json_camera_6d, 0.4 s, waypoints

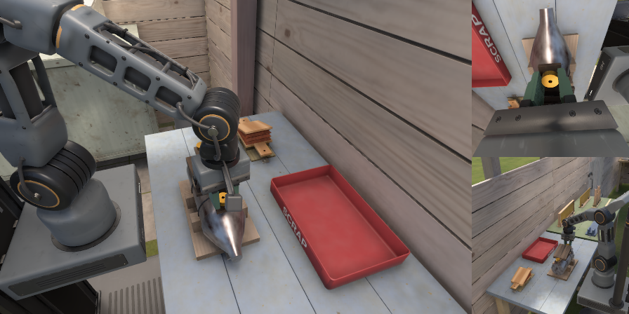R -26 79 528, 1 77 64, -91 27 -31, 26. Camera 564, -1 -77 -64
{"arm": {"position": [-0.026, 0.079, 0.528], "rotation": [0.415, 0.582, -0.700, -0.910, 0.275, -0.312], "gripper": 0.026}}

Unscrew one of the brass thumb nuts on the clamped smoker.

{"arm": {"position": [-0.026, 0.076, 0.525], "rotation": [0.944, 0.204, -0.259, -0.330, 0.610, -0.720], "gripper": 0.000}}
